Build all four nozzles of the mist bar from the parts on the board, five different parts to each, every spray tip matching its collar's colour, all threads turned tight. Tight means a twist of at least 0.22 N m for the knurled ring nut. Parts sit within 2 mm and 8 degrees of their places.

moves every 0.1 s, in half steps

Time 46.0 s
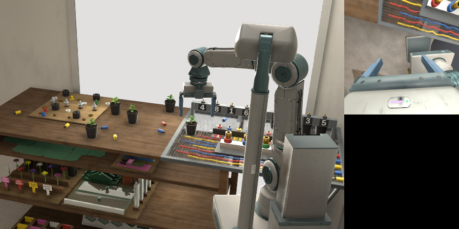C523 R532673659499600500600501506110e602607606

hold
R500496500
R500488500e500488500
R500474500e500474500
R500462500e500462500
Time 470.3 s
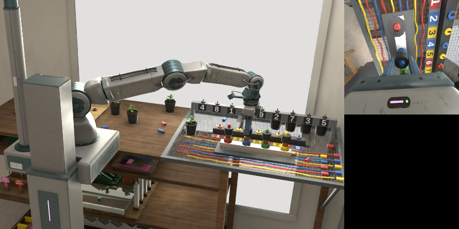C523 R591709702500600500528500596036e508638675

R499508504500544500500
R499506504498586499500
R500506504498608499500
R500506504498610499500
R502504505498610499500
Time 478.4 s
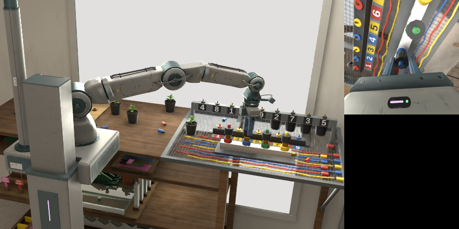C523 R592709702499600501510501401036e508641681

R504500500497608497500
R504500500495608496500
R503500499494610498500
R503500499496610499500
R503500499496610499500
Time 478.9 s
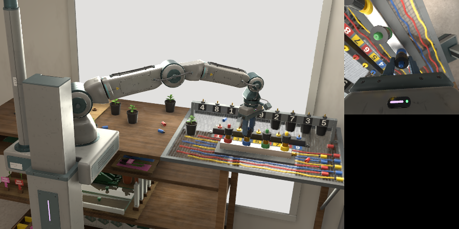C523 R592709701500600501423500436036e507639683

R500500500496610499500
R500500500496608499500
R500500500498608499500
R500498500499602497500
R500498500499566497500
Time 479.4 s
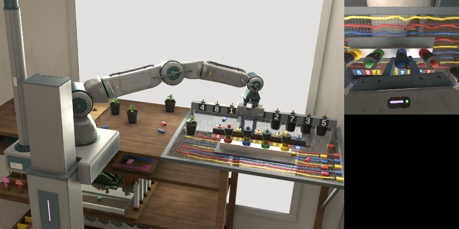C523 R591710701499600500403499524036e506639686

R500498500498526499500
hold
hold
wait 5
R500498500501500498510
R500498500501500498509
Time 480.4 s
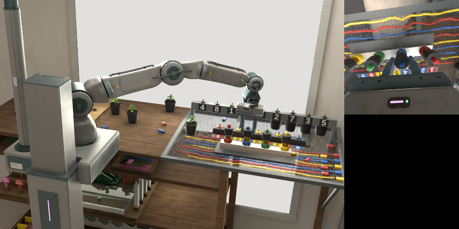C523 R591710701499600500404499528038e506639686

R500498500
hold
R500500500499476502500
R501500498499436502500
R503500499499404502500
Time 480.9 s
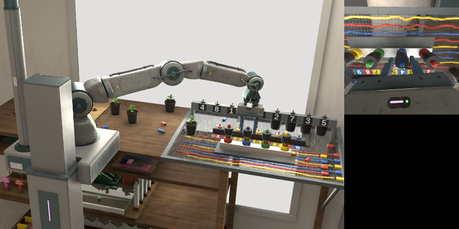C523 R592709701499600499400500508045e506639686

R502500501502392501500
R502500501502392501500
R502500501501392503500
R502500501499392502500
R501502503499392502500
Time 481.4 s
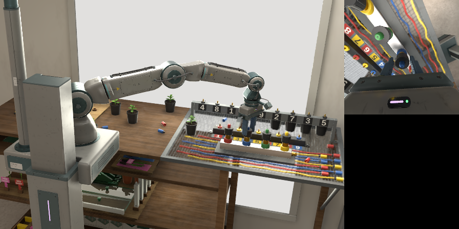C523 R592709701500600500437499422045e507640684

R499498502502392501500
R499500502501392503500
R502498501499390502500
R499500502499390502500
R499498504501392503500e501498485
